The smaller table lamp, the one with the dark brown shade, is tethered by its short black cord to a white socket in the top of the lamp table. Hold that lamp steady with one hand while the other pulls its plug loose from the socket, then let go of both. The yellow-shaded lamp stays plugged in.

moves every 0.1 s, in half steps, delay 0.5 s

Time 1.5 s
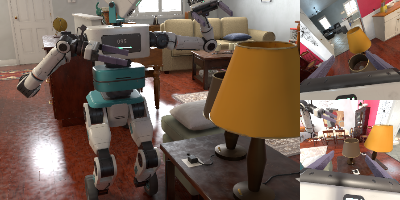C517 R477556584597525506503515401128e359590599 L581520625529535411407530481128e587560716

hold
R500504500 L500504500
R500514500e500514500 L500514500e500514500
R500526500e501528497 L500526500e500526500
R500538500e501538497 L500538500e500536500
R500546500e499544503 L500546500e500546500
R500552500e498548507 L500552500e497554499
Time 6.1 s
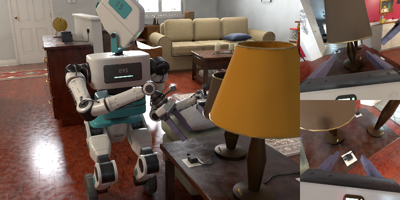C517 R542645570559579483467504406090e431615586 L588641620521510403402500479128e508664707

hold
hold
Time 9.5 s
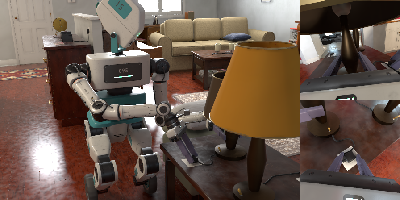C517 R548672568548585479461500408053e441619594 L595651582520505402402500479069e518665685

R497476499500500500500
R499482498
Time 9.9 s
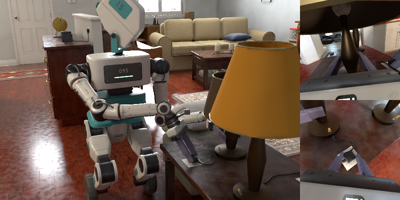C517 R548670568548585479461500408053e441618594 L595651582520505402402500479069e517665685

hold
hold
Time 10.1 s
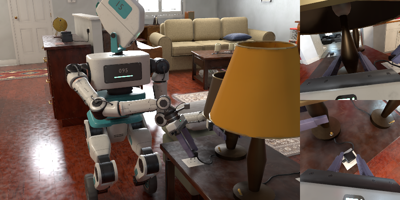C517 R548664568548585479461500408053e441616592 L595651582520505402402500480069e518665685

hold
R499500509
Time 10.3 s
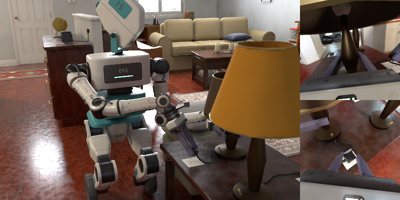C517 R548662568549585479461500408053e441615592 L595651582520505402402500480069e518665685

R498500518
R495500534e493516505
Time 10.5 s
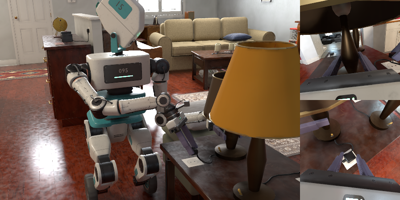C517 R548661568549585479461500408053e441615592 L595651582520505402402500480069e518665685

R491500546
R491504552
R490510550
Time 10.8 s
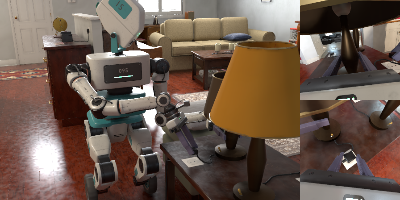C517 R548661568549585479461500408053e441615592 L595651582520505402402500480069e518665685

R493518539
R496524525
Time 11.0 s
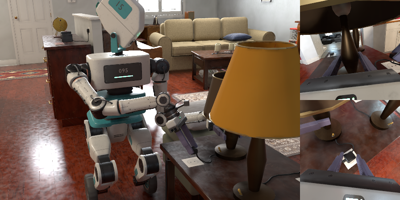C517 R548661570549585479461500408053e441615592 L595651582520505402402500480069e518665685

R500522513
R500514506
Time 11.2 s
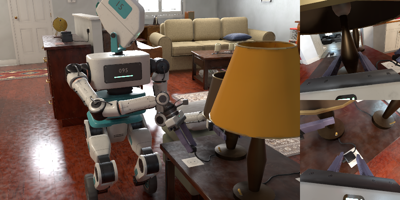C517 R547661575549585479461500408053e440617592 L595651582520505402402500480069e517665685

R501506502
R500502500
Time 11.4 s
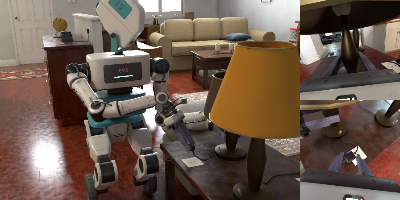C517 R546662580549585479461500408053e439619593 L595651582520505402402500480069e518665685

hold
hold
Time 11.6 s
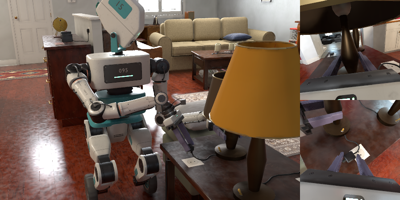C517 R545665583549585479461500408053e438621594 L595651582520505402402500480069e518665685

R500500500500500500536 L500500500500500500535
hold
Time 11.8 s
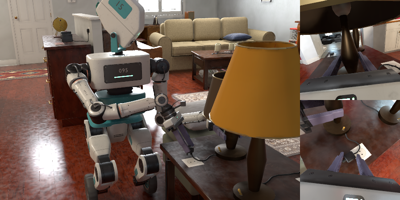C517 R545666584549585479461500408053e438622594 L595651582520505402402500480069e518665685

hold
hold
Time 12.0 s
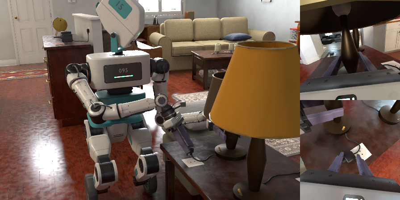C517 R545667584549585479461500408053e438622594 L595651582520505402402500480069e518665685

hold
hold
L500500500
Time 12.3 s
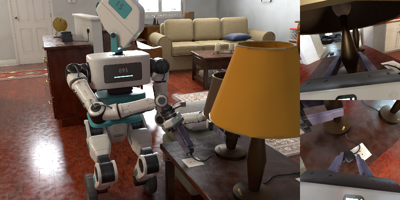C517 R545667584549585479461500408054e438622594 L595651582520505402402500480069e518665685

hold
R498496501 L498500507500500500524
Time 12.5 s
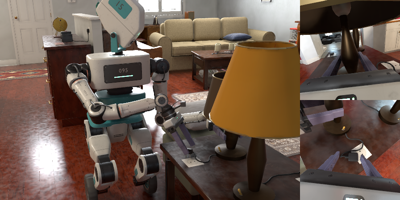C517 R545667584549585479461500408089e438622594 L595651582520505402402500480081e518665685

R498486501 L496500518
R494468502500500500504 L493498539
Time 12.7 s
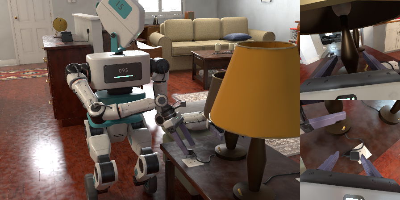C517 R545667584549585479461500408089e438622594 L595651582520505402402500480104e518665685

R487450507 L487498564
R478440510500500500517 L482496581e468502552
R472440512 L482496585e472498570
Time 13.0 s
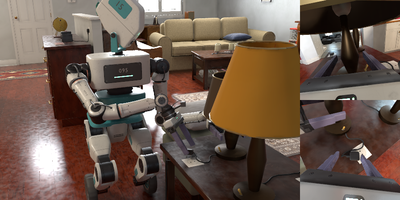C517 R545667584549585479461500408089e438622594 L595651583520505402402500480104e518665685

R467444514500500500521 L482496585e480492586
R462448518 L482494585
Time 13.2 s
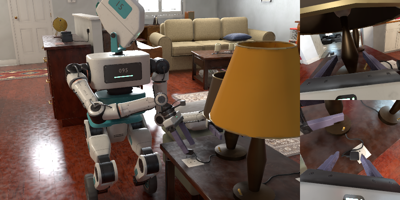C517 R545665584549585479461500408089e438622594 L594651585520505402402500479104e517665686

R458450519501500502510 L481494583
R459452521 L481496583e472476576
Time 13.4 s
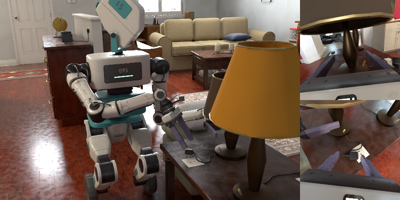C517 R543658585549585479461500408089e438620592 L593651594521506402402500479128e515665691

R464460517 L485498571e478476569
R474472511 L490498548
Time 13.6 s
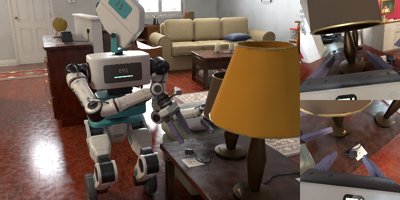C517 R540652586549585479461500408115e436618590 L591651603521506402402500479128e512665699

R487486505 L494498525
L499500509
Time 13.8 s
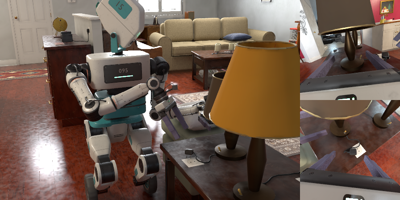C517 R535646589549584479461500408127e434616588 L589650612521506402402500479128e509663708

R500500500
hold
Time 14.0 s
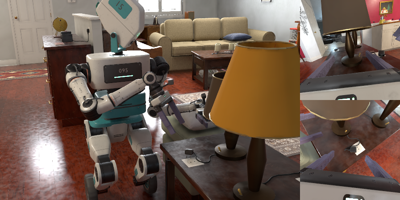C517 R531641591549585479461500408128e432615587 L587650622521506402402500479128e506661716

hold
L500500500
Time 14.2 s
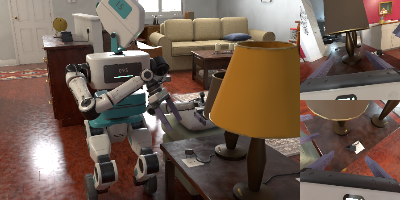C517 R528638592549585479461500408128e431614586 L586649626521505402402500479128e504659720

hold
hold
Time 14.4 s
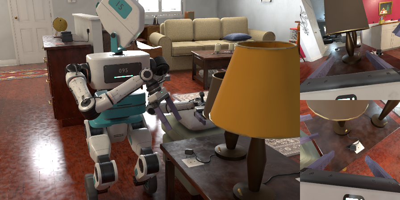C517 R528638592549585479461500408128e431614586 L586649627521505402402500479128e503659721

hold
hold
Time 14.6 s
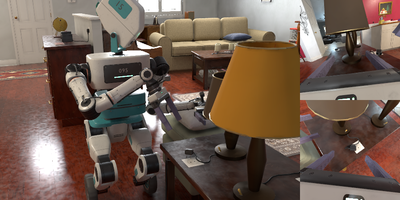C517 R528638592549585479461500408128e431614586 L586649626520505402402500480128e503659721

hold
hold
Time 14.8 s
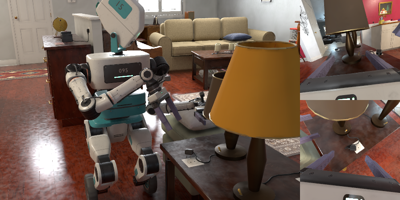C517 R528638592549585479461500408128e431614586 L586649626520505402402500480128e503659721

hold
hold
